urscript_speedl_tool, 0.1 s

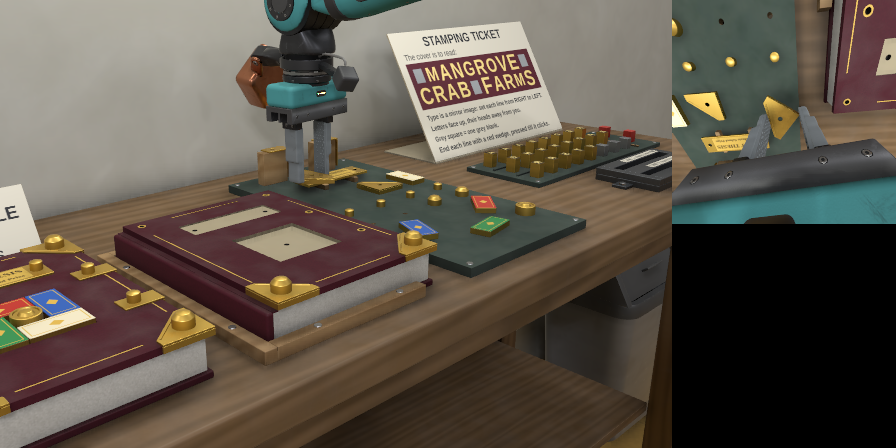R -39 265 999, 0 100 0, -64 0 -77, 41. Base. Camera 315, 0 32 95, 100 1 0

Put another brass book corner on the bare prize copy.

speedl(in_tool([0.015, 0.054, -0.022, -0.01, 0.01, 1.67]), a=5)
rq_move(170)
set_base([0.000, 0.000, 0.00])
